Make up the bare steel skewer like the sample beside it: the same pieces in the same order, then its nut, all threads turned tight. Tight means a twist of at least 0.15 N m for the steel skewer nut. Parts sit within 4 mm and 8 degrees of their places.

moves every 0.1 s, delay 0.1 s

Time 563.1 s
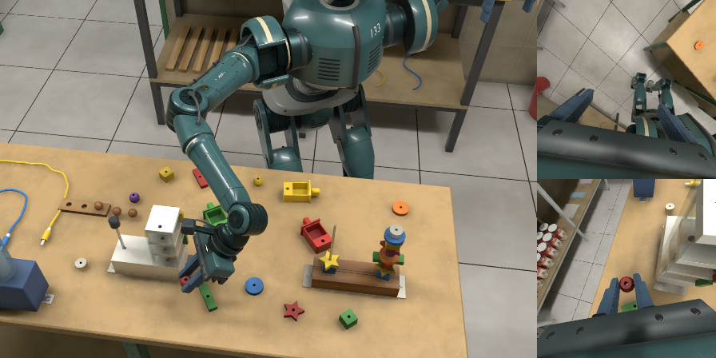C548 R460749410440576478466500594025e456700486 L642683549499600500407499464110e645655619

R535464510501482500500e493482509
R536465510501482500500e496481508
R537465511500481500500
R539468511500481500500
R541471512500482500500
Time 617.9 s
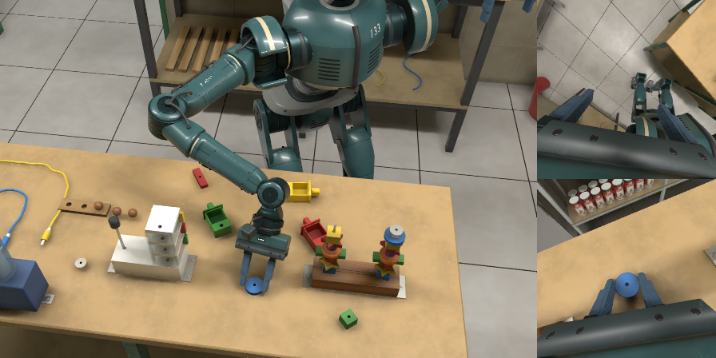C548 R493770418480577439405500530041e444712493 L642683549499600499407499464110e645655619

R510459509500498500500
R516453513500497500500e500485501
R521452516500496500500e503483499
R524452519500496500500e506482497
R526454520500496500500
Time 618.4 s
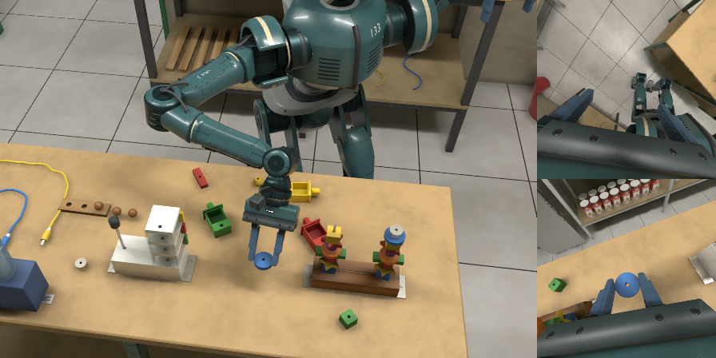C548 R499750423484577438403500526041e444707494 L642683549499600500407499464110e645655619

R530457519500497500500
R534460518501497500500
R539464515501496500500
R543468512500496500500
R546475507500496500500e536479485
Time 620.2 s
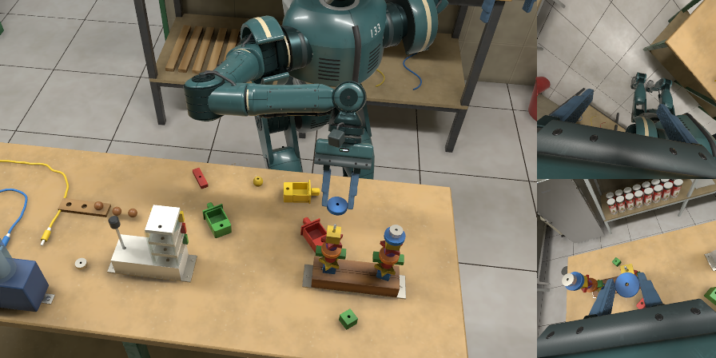C548 R535719432491577437401500514041e469690483 L642683549499600499407499464110e645655619

hold
R499500492502500500500
R498500483504500499500
R497501479505500499500
R497502481504500499500
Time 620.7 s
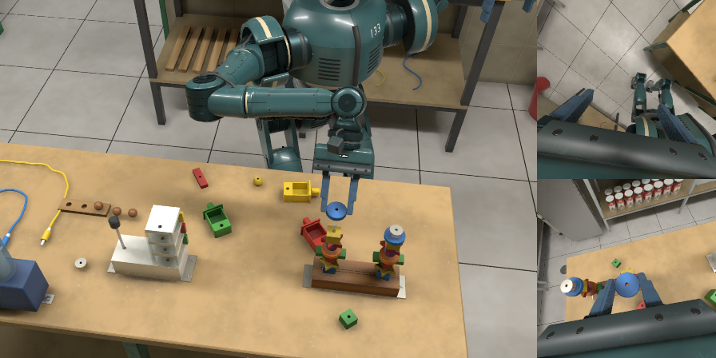C548 R534719427491580441401500514041e470691482 L642683549499600499407499464110e645655619

R498502487503500500500
R499502493502499500500
R500503497
R500504499
R500506499
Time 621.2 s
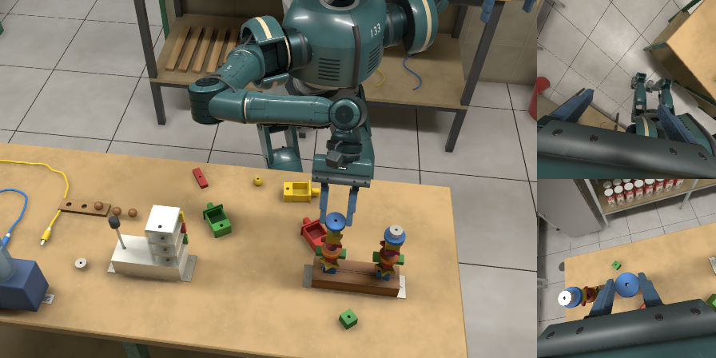C548 R534721423492582443401500514041e471692481 L642683549499600499407499464110e645655619

R499507499
R499508499
R500509499
R500509500496500500500
R500508502492500501500
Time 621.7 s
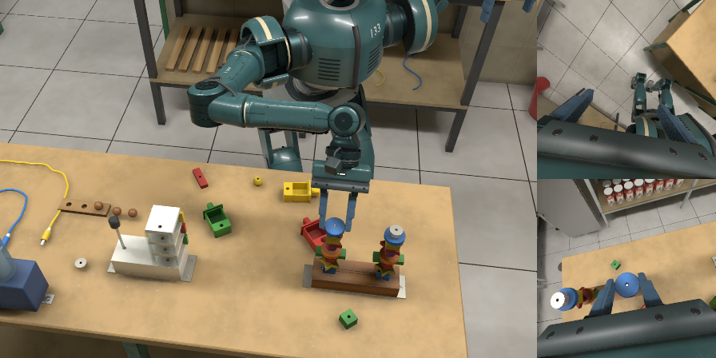C548 R534725422492581441401500514041e470694481 L642683549499600499407499464110e645655619

R500505502493500501500
R500503501497500501514
hold
hold
hold
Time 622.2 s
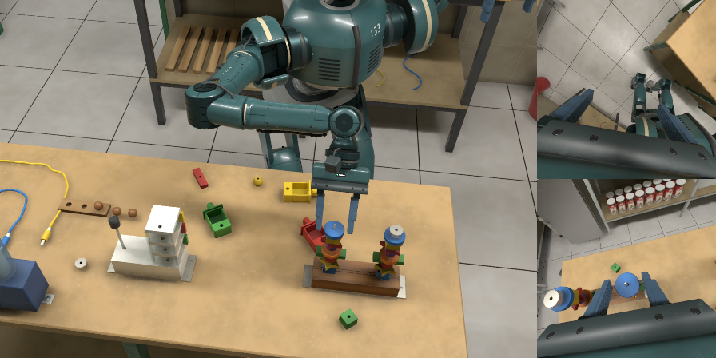C548 R534726423491577437401500514055e469695481 L642683549499600499407499464110e645655619

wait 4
R501500500
hold
hold
hold
R501495508
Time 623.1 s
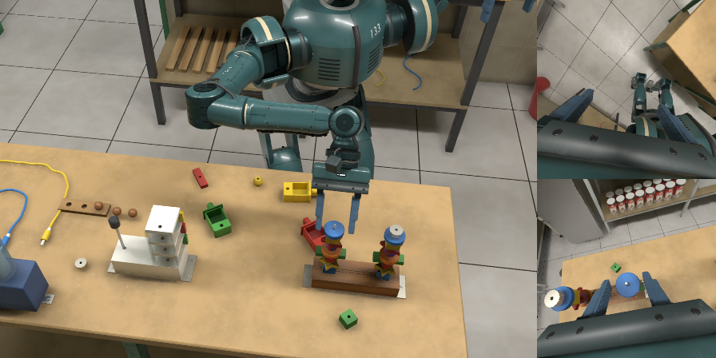C548 R534726423491577437401500514055e469695481 L642683549499600499407499464110e645655619

R501489516
R493479521500499500500
R482473518500498500490
R468472502500497500500e472493515
R457479485500497500500
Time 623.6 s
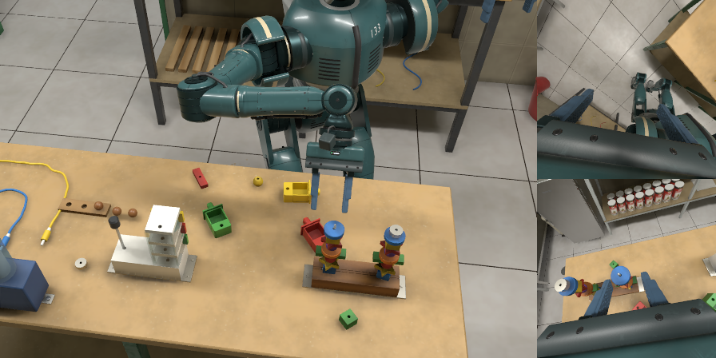C548 R528716430493577436401500511045e462691485 L642683549499600499407499464110e645655619

R450486475500497500500
R448492476500497500500
R446496481500497500500
R444500485500497500500
R443503489500497500500
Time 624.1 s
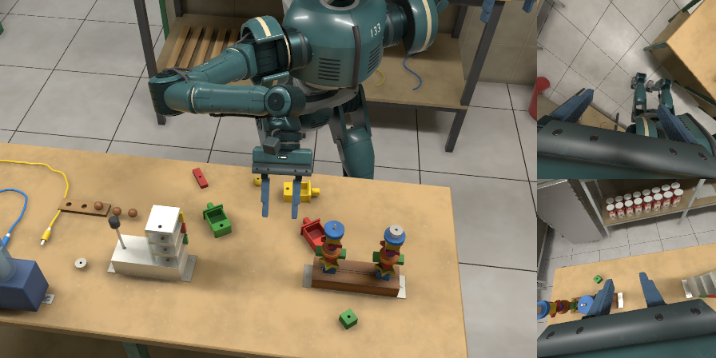C548 R500712419497577436400500505045e446697494 L642683549499600499407499464110e645655619

R443505491500497500500
R443506493500497500500
R443507495500497500500
R442509496500497500500
R443509496500497500500
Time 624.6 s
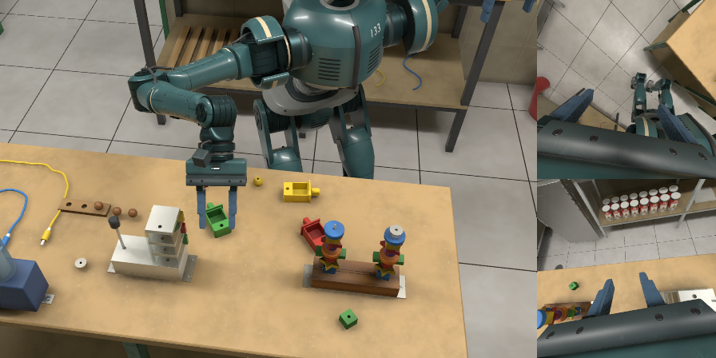C548 R470715416501577436400500500045e433705507 L642683549499600499407499464110e645655619

R444509496500497500500
R443508496500497500500
R443508496500497501500
R443509496500497501500
R444510497500497500500
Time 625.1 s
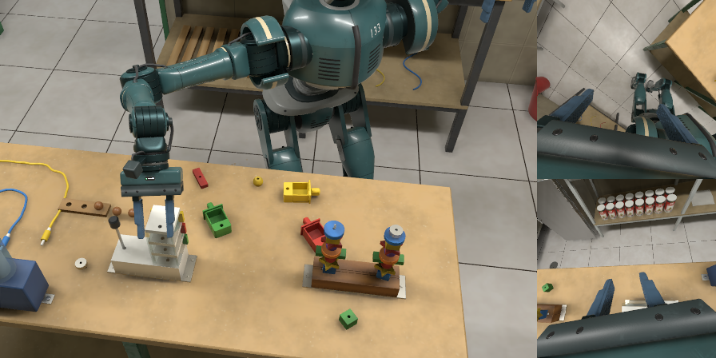C548 R441720414504577436400500494045e427710515 L642683549499600499407499464110e645655619

R444511498500497500500
R444514501500497500500
R446518505500497500500
R450524510500497500500
R454529515500497501500
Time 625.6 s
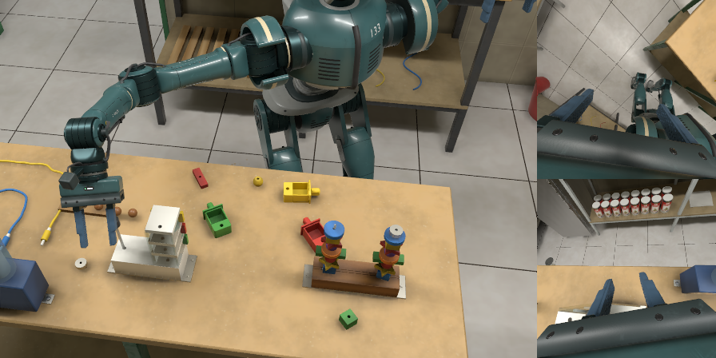C548 R413728416508577436401501488045e425712519 L642683549499600499407499464110e645655619

R462535522500497501500
R469539527500497500500e490514527 Le500500500
R476543530500497500500
R482545528500496500500
R485548525500497500500
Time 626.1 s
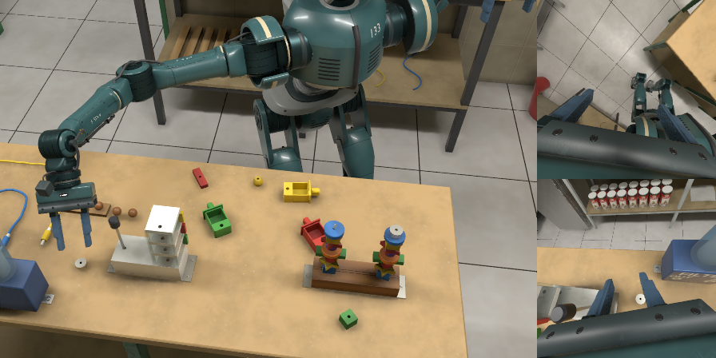C548 R398747427511577437401500483045e421716528 L642683549499600499407499464110e645655619

R488545519500497500500
R493537510
R497526502
R499514499500499500500
hold
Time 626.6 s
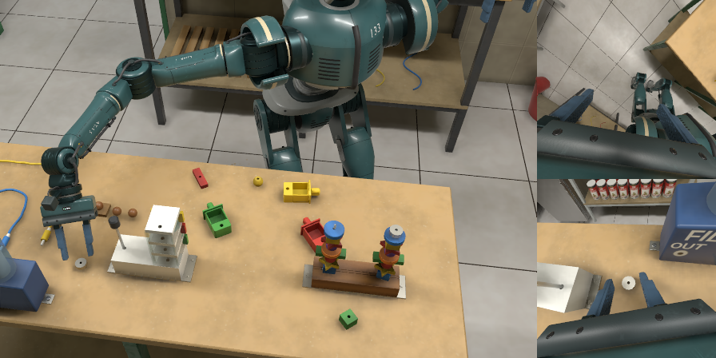C548 R394766434513577437402500480045e420719535 L642683549499600499407499464110e645655619

hold
hold
hold
R501505499
R501510498
R500513496e502503495
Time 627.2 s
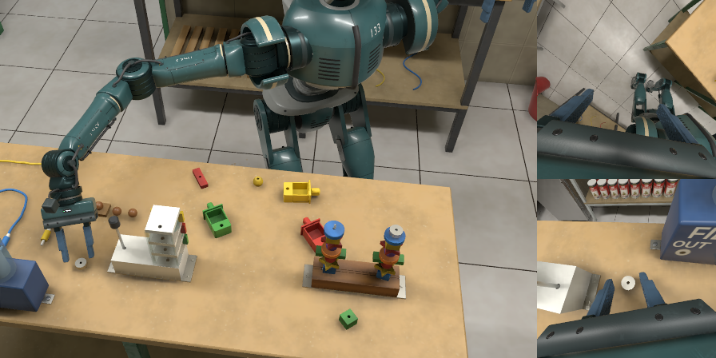C548 R394768433513577437402500479045e420719534 L642683549499600499407499464110e645655619

R500512496500500500476
R501508497
R500505500
hold
hold
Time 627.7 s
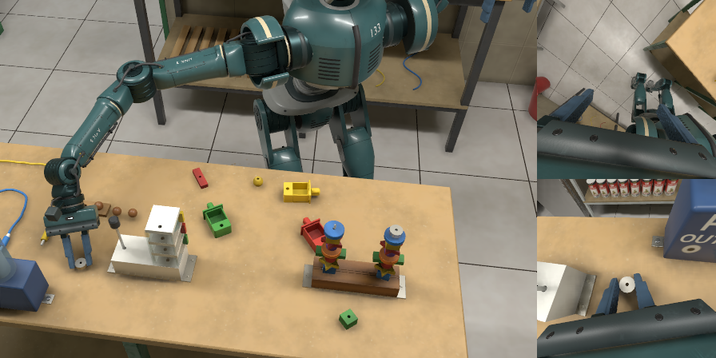C548 R395772432514577437402500479026e420720533 L642683549499600499407499464110e645655619

hold
hold
R500500500500500500495
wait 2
R500492500
R502482502500501500500
R506470510500502500500
R510462519500502500500
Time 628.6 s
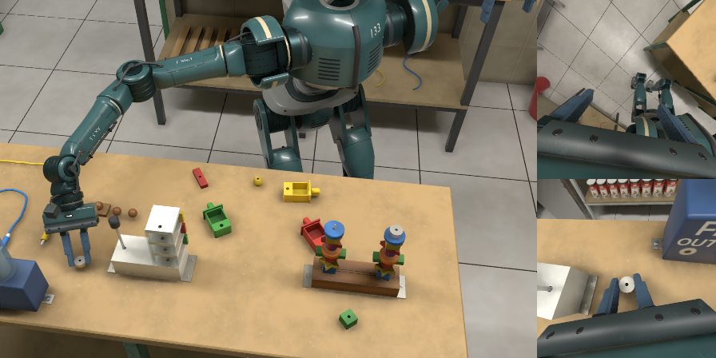C548 R395767433513577437402500480025e419720536 L642683549499600499407499464110e645655619

R514458527500502500500
R517459533500503500500e497507537
R519462536500503500500
R521462537500503499500
R524464535501502499500
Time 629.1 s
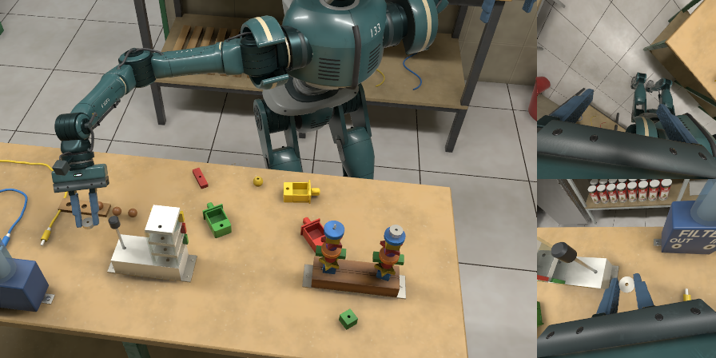C548 R403746449509576436401499485025e418723555 L642683549499600500407499464110e645655619

R529464532501502499500
R535465526500502499500e502502518
R540467520500503499500e501501509
R545469512500503499500e500497500
R549472505500502500500e498492492
